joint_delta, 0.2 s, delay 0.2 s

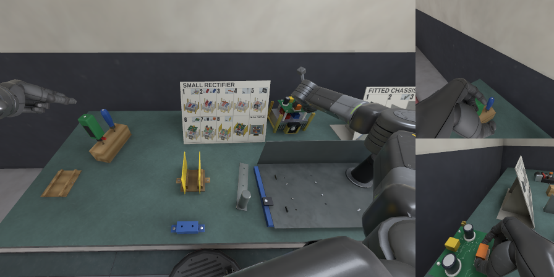R joints 76 59 -90 59 -140 61 -48, 581 -634 158, 57 -10 -82, -18 -98 -1, 16, tips 14 24 125, 15 66 126, 7 43 68, -10 41 61, -21 40 56. L joints 115 65 -105 118 -129 59 -52, 536 257 382, 54 -54 -64, -71 -71 0, 21, tips 15 -22 124, 15 -73 126, 6 -44 74, -10 -41 66, -22 -39 60. Torso joints 387. Base. Head -16 47. Camera 60 -14 631, 66 -19 -73, -27 -96 0

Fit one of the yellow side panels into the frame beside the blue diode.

R503501501502501503497508t501496500i500507500m500499503r500500502l500500502 L500499500499500500500499t500500500i500500500m500500500r500500500l500500500 B500500500 E500500
